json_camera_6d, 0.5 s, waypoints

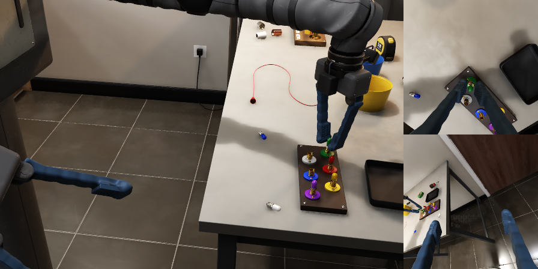R -112 123 512, 79 45 41, -19 82 -53, 124. L 259 10 932, -1 85 53, 51 46 -73, 16. Camera 547, 1 -85 -53
{"right": {"position": [-0.112, 0.123, 0.512], "rotation": [0.583, -0.342, -0.737, -0.194, 0.822, -0.535], "gripper": 0.124}, "left": {"position": [0.259, 0.010, 0.932], "rotation": [0.859, -0.262, 0.440, 0.512, 0.458, -0.727], "gripper": 0.016}}

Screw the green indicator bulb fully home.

{"right": {"position": [-0.112, 0.123, 0.512], "rotation": [0.583, -0.342, -0.737, -0.194, 0.822, -0.535], "gripper": 0.124}, "left": {"position": [0.259, 0.010, 0.932], "rotation": [-0.194, -0.520, 0.832, 0.981, -0.096, 0.169], "gripper": 0.016}}
